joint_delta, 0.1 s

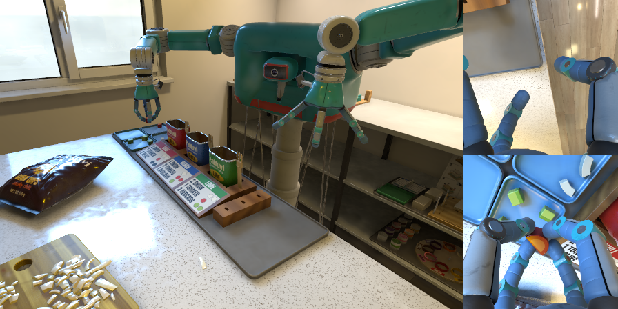R joints 57 77 -61 113 86 -83 -16, 409 -353 107, 0 0 -100, 42 91 0, 20, tips 0 -17 123, 12 0 121, 0 17 123, -15 0 122. L joints 102 81 -97 120 -74 74 -102, 391 299 209, 2 -4 -100, -92 -39 0, 40, tips 0 26 123, 95 0 110, 0 -26 123, -96 0 109. Torso joints 546. Base. Camera 976 567 449, -68 -60 -42, -67 74 2

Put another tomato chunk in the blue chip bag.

R549420496475497457460486t500504498i500500500m500495498r503500499 L500500500500500500500501t500500500i502500498m500500500r500500501 B500500500
